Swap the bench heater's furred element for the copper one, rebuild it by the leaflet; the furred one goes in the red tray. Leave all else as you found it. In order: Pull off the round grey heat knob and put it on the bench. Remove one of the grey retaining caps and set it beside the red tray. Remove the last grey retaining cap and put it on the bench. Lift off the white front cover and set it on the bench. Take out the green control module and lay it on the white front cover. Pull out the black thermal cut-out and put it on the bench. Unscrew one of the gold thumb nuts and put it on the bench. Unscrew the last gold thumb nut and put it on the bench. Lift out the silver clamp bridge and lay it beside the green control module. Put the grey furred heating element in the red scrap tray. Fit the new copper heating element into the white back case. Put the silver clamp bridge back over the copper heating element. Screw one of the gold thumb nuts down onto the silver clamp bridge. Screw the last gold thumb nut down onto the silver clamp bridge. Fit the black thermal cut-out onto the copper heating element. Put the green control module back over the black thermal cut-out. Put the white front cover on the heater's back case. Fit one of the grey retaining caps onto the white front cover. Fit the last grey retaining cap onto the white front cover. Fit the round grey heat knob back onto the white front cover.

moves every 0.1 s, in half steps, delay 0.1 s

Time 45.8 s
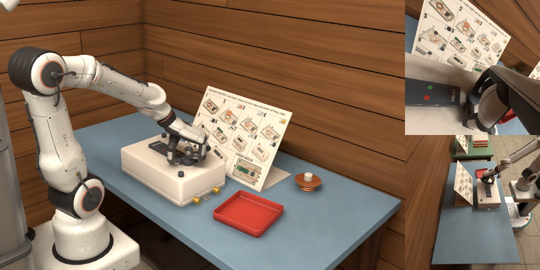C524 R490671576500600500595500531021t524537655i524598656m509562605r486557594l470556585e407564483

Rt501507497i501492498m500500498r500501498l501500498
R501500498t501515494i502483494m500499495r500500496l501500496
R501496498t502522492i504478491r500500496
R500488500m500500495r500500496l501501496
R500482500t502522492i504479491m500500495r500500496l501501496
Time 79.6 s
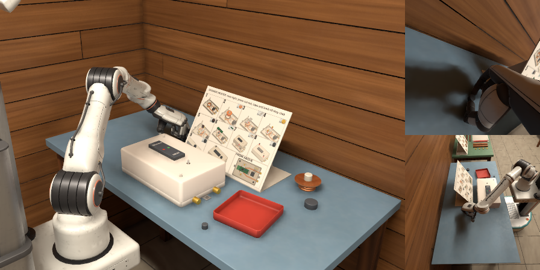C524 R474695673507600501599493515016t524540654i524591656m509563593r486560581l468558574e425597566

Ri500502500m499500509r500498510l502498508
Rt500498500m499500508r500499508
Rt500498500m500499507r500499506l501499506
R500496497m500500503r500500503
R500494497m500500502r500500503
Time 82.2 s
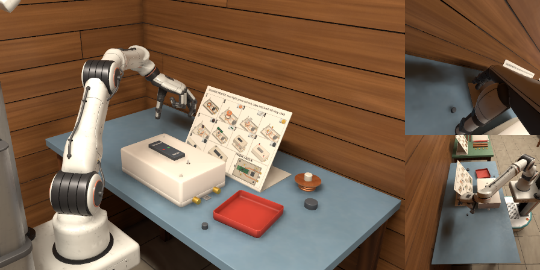C524 R474661673507600501599493515131t522487676i531642679m510638678r486557594l470556584e424589559

Rt499497499
hold
hold
R500476497t500506502i500499500m500498500
R500454497t500512502i500494500m500493500
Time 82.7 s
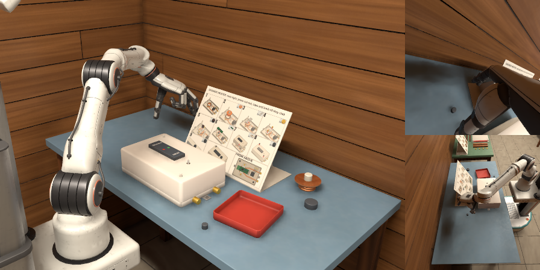C524 R474659673507600501599493515136t521485675i533644678m509648678r486557594l470556584e424589559

R501430496t500516501i500491499m500489499
R500418493m500489500
R501404488498498506500t500508499i501492499m500489500
R503404480497494510500t500510500i501489500m500488500
R504424455499492512500t500513500i500487500m500488500
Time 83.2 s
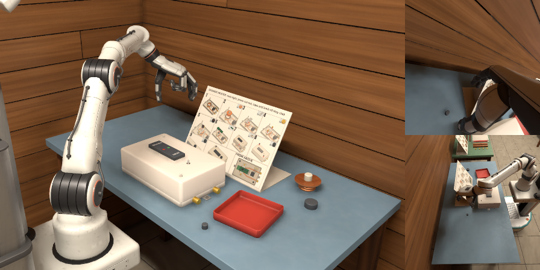C524 R474636670503600500599497517104t522505677i534630678m509631678r486557594l470556584e425588557

R502458431500492507500t500513500i500487500m500488500
R500488420500486503500t500510500i500487500m500488500
R499512422499480502500t500508500i500494500m500488500
R499526419499478502500t500502500i500495500m500495500
R500530410500480500500t500502500i500497500m500496500
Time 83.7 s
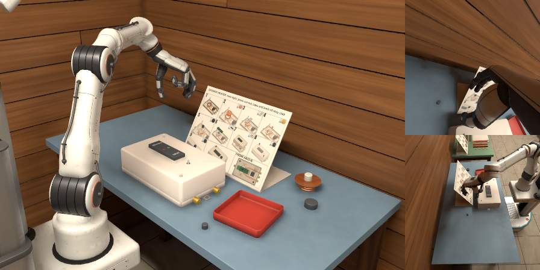C524 R474635651500600500595500532072t522520677i534614678m509613678r486557594l470556584e424571534

R499530402500480500500i500498500
R499532399500480500500t500512499i499494500m500493499r500500497l500500498
R501532400500480500500t500502500i500499500m500499500r499500500l500500501
R501534400499480502500
R500534397499480502500r500500502
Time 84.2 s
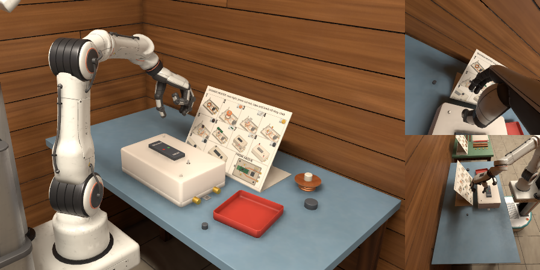C524 R474644624500600501586500551065t522524677i534610678m509610678r485557593l469556584e419563505

R499534402500480500500i500501500l501500500
R500532407498480499500
R500530414497476500500
R501528426499478502500
R502526438499488502500
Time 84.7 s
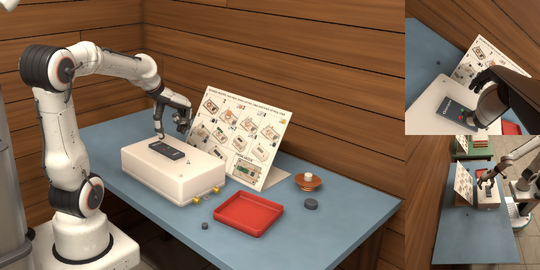C524 R474654600500600501573499568067t522522677i534611678m509611678r486557594l470556585e410564484

R499524454499496502500
R499524472
R502520484
R500510493
hold
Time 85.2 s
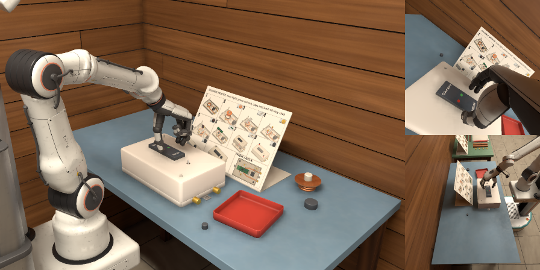C524 R474659593500600500572500569067t522522677i534611678m509611678r486557594l470556585e407564480

hold
hold
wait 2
R502500501
hold
hold
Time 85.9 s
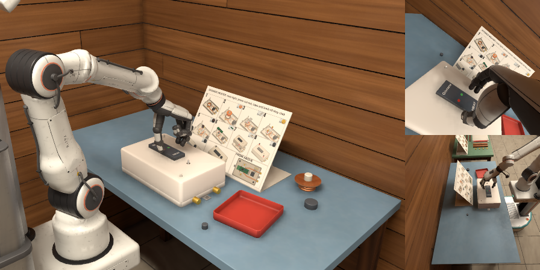C524 R474659593500600500572500569067t522522677i534611678m509611678r486557594l470556585e407564480

hold
hold
R498502499
R498506499501500498500
R500508500
R500510500
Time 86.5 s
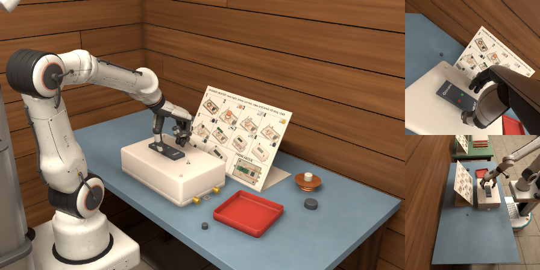C524 R474660593500600500572499569067t522522677i534611678m509611678r486557594l470556585e407564480

R501510498
R501510498
R501510498
R498510499
R500510497
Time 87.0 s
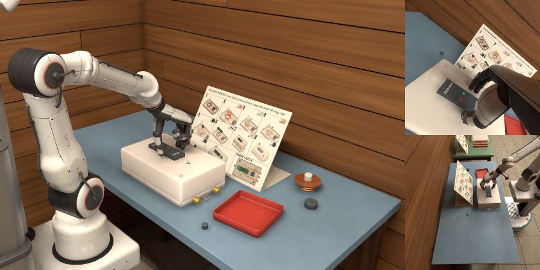C524 R474663594500600500572500569067t522522677i534611678m509611678r486557594l470556585e408564481

R501510498
R501510498
R498510499
R501500498
R501498498
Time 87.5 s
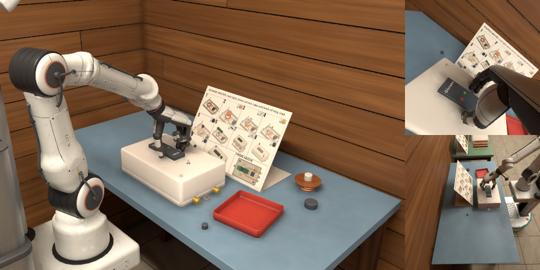C524 R474665594500600500572500569067t521522677i534611678m509611678r486557594l470556585e408564482

hold
R498500499
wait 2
Rt500503500i500497500m500497500
Rt500505500i500495500m500495500
Rt500505500m500495500
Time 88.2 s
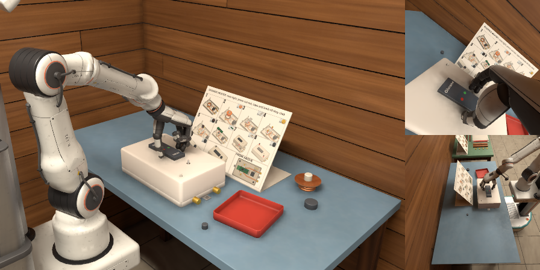C524 R474665594501600500572499569065t522523677i534609678m509610678r486557594l470556585e408564482

Rt500505500i500495500m500495500
Rt500504500i500495500m500495500
Rt500504500i500495500m500495500
Rt500504500i500495500m500495500
Rt500505500i500495500m500495500
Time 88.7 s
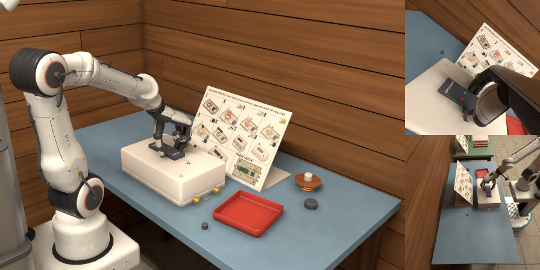C524 R474665594500600500572500569051t522529677i534601678m509601678r486557594l470556585e408564482

Rt499500500i500501500m500499500
Rt500511498i499496499m500495498r500500498l500500499
Rt501523495i499490498m500490497r500500496l500500496
Rt503532492i498485497m500486495r500500496l501500496
Rm500486495r500500496l501501496
Rt503532492i498484496m499484495r500500496l501501496
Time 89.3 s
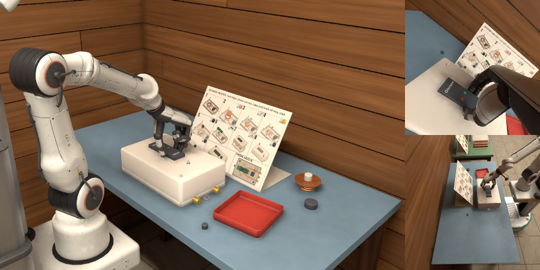C524 R474665594500600500572500569046t522532676i533599678m509599678r486557590l470556581e408564482

Rr500500496
R501500498r500501496l500501497
Rr500501496l500501497
hold
Rr499501496l500501497
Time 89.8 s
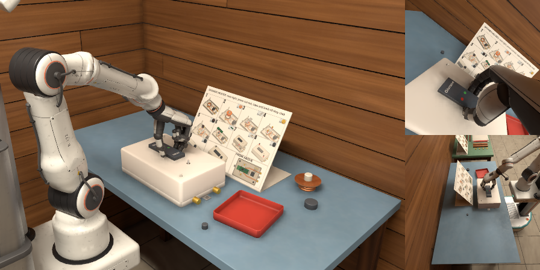C524 R474665594500600500572500569046t521532677i533599678m509599678r486558584l470558576e408564482

hold
hold
R501496498r500502498l500501499
R501492498
R501486498
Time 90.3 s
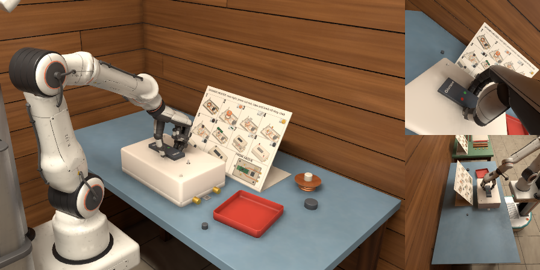C524 R474665593500600500572500569046t521532677i533599678m509599678r486560580l469559573e408564482

R501480498
R500478500
R500474500
R500458500
R500438500
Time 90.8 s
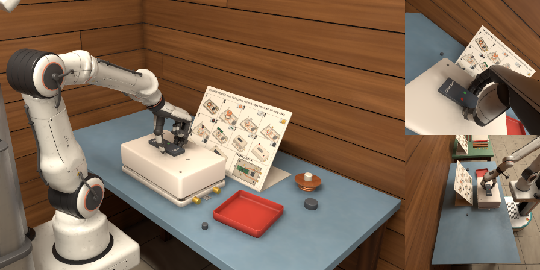C524 R474658594500600500572499569046t522532677i533599678m509599678r486560580l469560573e407565479

R495414506
R485402516
R459416544
R433448572497500500500
R418478588
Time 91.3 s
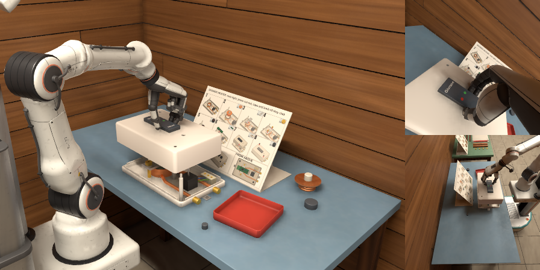C524 R466638602501600500573499569046t522532677i533599678m508599678r486560580l469560573e410564479

R416492592
R415498589
R415498589
R414498590
R415498589
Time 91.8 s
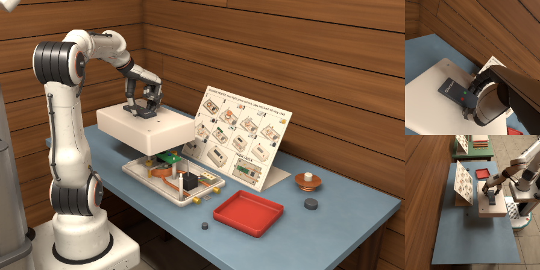C524 R442638628501600499573500569046t522532677i533599678m508599678r486560580l469560573e416563499

R416498587
R415496589
R417498590t502531491i499484496r499501499
R419506587
R424528580
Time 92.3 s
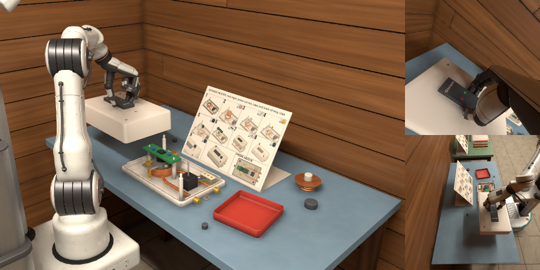C524 R418639653501600499573500569046t522532677i534599678m509599678r485560580l469560573e412567525

R431554571
R446576555
R463586539
R472582527
R481568518
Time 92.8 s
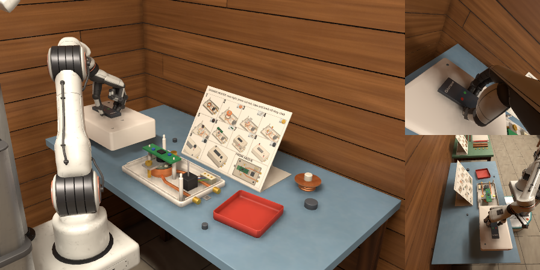C524 R404659668501600499573500569046t522532676i534599678m509599678r485561579l469560573e406576542

R490550510
R496536505
R500516500
hold
hold
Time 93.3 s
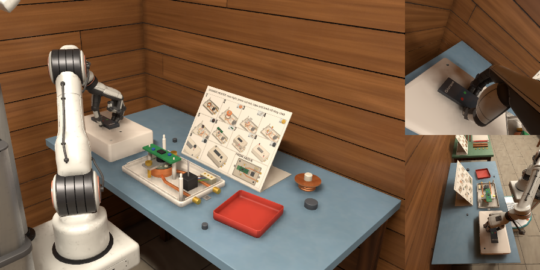C524 R402668670500600500572500569046t522532676i534599678m509599678r485561579l469560573e405578545

hold
hold
R500494497
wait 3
R501496496
R501498496503500500500
R501502496
R500504497502500501500
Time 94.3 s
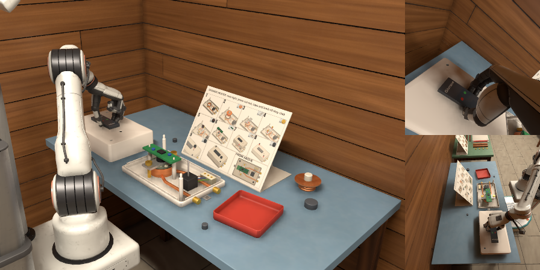C524 R402668670500600501572499569046t522532676i534599678m509599678r485561579l469560573e405578545

R500506497
R500506497
R500506497
R500496497
hold
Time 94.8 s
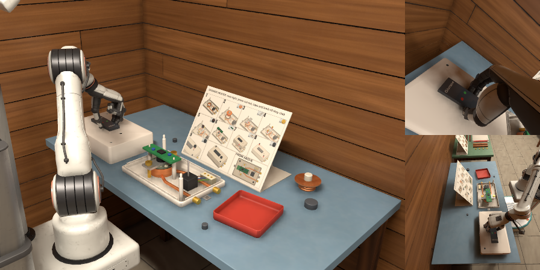C524 R402670669500600501572499569046t522532676i534599678m509599678r485561579l469560573e405578545

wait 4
R501498498t501527494i499486497m500486496
Rt500511498i499494499m500494498
Rt500499500i500501500m500501500
hold
Rt500499500i500502500m500502500
Rt500499500i500502500m500502500
Rt500496500i500505500m500505500r500500501l500500501
Rt500491500i500509500m500510500r501496504l500500504
Rt500491500i500508500r500497509l501497507
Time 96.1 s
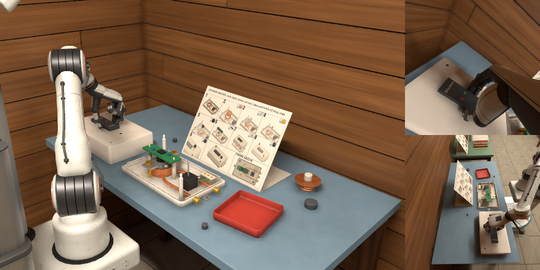C524 R402670670500600501572499569056t521527677i534604678m509604678r485560580l468560573e405578545

Rt500496500m500507500r500499506l502495506
Rm500504500r500500504l501497506
Rr500500503l501498504
Rl501500503
Rr500500503l501500503
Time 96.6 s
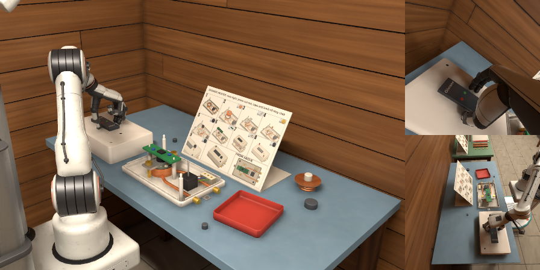C524 R402670670500600501572499569069t521521677i534611678m509613678r486557589l469555582e405578545

R500496497r500500503
Rm500499500r500500503
hold
R501496498m500498500
Rr500500501
hold
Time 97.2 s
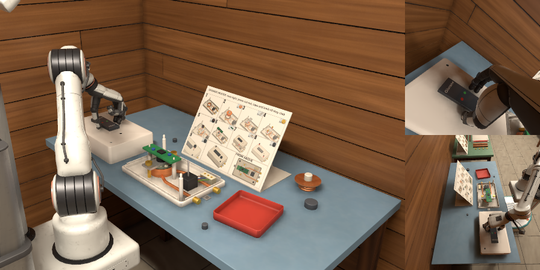C524 R402670670500600501572499569069t521521677i534611678m509612678r486557593l470555585e405578545

hold
R500470497
R506446492t500508499i500496499m500496499r500500499l500500499
R535444461t500502500i500498500m500498500r500500501l500501500
R566462427t500508500i500496500m500496500r500500499l500500499
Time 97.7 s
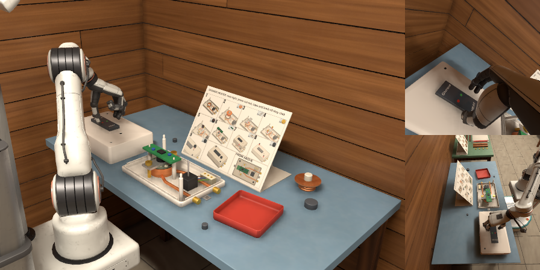C524 R405662666500600501572499569061t522526676i534608678m509609677r486557593l470555584e407575540

R582474409t501517497i499491499m500492498r500500496l501501497
R587482405t500499500i500500501m500499500r500500501l501500500
R591488403497502500500i500503501m500502501r500500502
R588492404
R587494405l500500501
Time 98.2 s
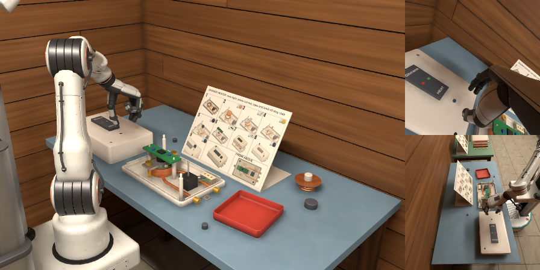C524 R429657641499600502573500569060t521526676i534608679m509607678r486557594l470556584e415564514

R588496404m500501500
R589496402
R587498405
R587500405497500498500
R582504412
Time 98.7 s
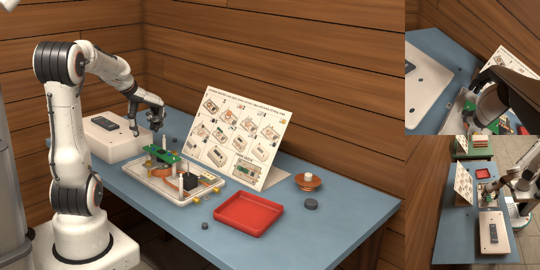C524 R453657615499600501572500569062t521525676i533608679m509608678r486557594l470556585e415563491

R563518430
R547534448
R527540471
R512538487
R502520497
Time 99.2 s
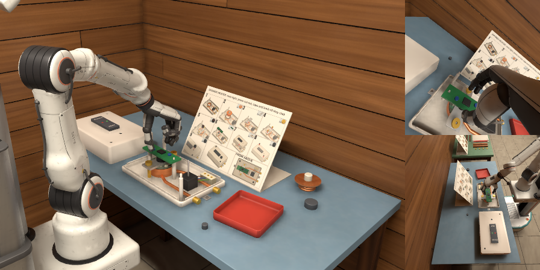C524 R464665603499600500572500569062t521525676i533608679m509608678r486557594l470556585e412563486

hold
hold
R500500500
hold
R501502498
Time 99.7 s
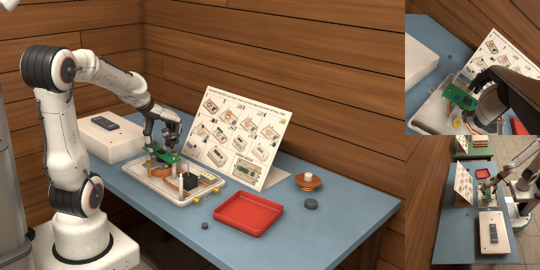C524 R464666603500600500572500569062t521525676i533608679m509608678r486557594l470556585e412563486

R501512498
R502526501
R500528503
R498524499
R500512497
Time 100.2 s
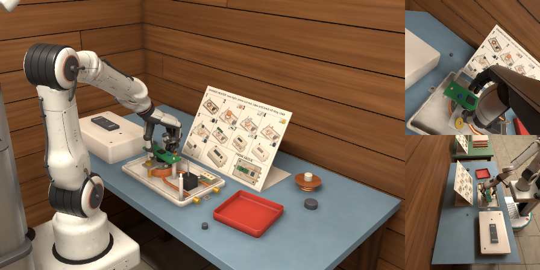C524 R464672604500600500572500569062t521525676i533608679m509608678r486557594l470556585e414563489

hold
hold
Rt500503500i500495499m500497500
Rt500505500i500493499m500495500
Rm500495500
Rt500504500i500496500m500495500
